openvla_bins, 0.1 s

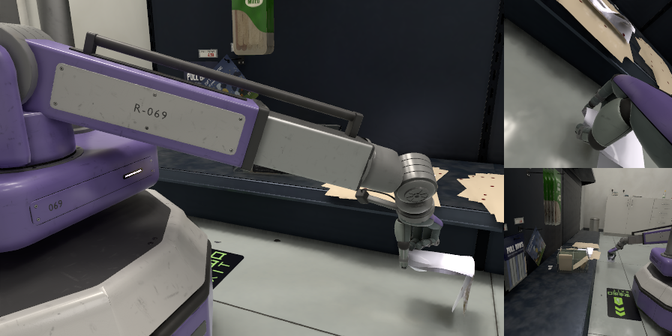R 314 183 841, 0 96 27, 53 -23 82, 8, tips 15 29 122, 16 68 122, 6 35 84, -8 31 77, -18 32 69. Camera 534, -2 -96 -29

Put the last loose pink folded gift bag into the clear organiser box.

128 123 126 128 128 128 21 128 128 128 128 128 128 128 128 128 128 128 128 128 128 128
